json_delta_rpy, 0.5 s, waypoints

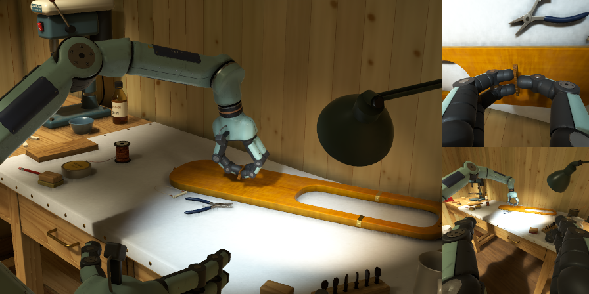R 508 -110 238, 19 98 -8, 98 -19 -4, 152, tips 0 -92 177, 15 90 178, -15 90 178. L 648 684 62, 19 15 -97, -90 42 -11, 2, tips 0 14 158, 15 -11 159, -15 -9 160. Camera 604 -884 664, -1 95 -32, 100 1 1

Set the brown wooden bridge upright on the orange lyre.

{"right": {"position": {"x": -0.2, "y": 0.3, "z": 0.2}, "rotation": {"roll": 0.0, "pitch": 0.0, "yaw": 0.1}}, "left": {"position": {"x": 12.1, "y": 14.9, "z": -26.9}, "rotation": {"roll": 0.1, "pitch": 7.1, "yaw": -1.4}, "grip": 0.00, "thumb": {"thumb_x": 0.0, "thumb_y": -3.9, "thumb_z": -2.1}, "index": {"index_x": 0.0, "index_y": 2.9, "index_z": -1.1}, "middle": {"middle_x": 0.0, "middle_y": 3.6, "middle_z": -2.0}}}
